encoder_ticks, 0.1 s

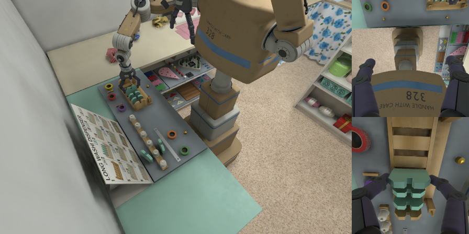R joints 87 21 -118 60 -62 11 -47, 478 -283 886, 1 0 -100, -100 0 -1, 66, tips 0 -43 146, 0 39 146. L joints 162 -19 -123 78 -21 75 -52, 279 -53 1279, 0 0 -100, 0 -100 0, 126, tips 0 75 146, 0 -74 147. Torso joints 591. Base. Camera 718 543 1675, -34 -50 -80, -83 56 0
3041,2282,705,2733,1338,2170,1518,66,0,-43,146,0,39,146,3894,1830,650,2938,1804,2903,1458,126,0,75,146,0,-74,147,591,0,0,2048

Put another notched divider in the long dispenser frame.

3035,2280,705,2726,1341,2170,1520,51,0,-26,143,0,14,141,3894,1830,650,2938,1804,2903,1458,126,0,75,146,0,-74,147,591,0,0,2048
